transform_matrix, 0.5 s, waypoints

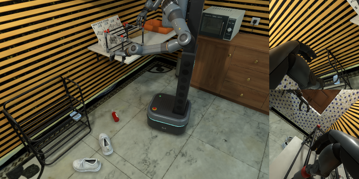R 414 -208 1058, 6 20 -98, 29 93 21, 40, tips 17 19 124, 26 75 125, 6 75 125, -15 75 121. L 398 418 955, 40 -1 -92, -92 1 -40, 60, tips 17 -9 124, 27 -85 125, 6 -85 125, -16 -85 121. Base. Camera -220 1557 1642, 31 -74 -60, -93 -37 -2
right matrix: -0.956 0.286 0.061 0.414 0.292 0.934 0.205 -0.208 0.001 0.214 -0.977 1.058; gripper: 0.040; thumb: 0.017 0.019 0.124; index: 0.026 0.075 0.125; middle: 0.006 0.075 0.125; ring: -0.015 0.075 0.121
left matrix: -0.010 -0.916 0.401 0.398 -1.000 0.006 -0.013 0.418 0.010 -0.401 -0.916 0.955; gripper: 0.060; thumb: 0.017 -0.009 0.124; index: 0.027 -0.085 0.125; middle: 0.006 -0.085 0.125; ring: -0.016 -0.085 0.121
base: 0.000 0.000 0.000

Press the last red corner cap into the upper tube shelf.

right matrix: -0.956 0.285 0.061 0.422 0.292 0.934 0.208 -0.211 0.002 0.216 -0.976 1.049; gripper: 0.041; thumb: 0.017 0.017 0.124; index: 0.026 0.074 0.125
left thumb: 0.017 -0.008 0.124; ring: -0.016 -0.086 0.121
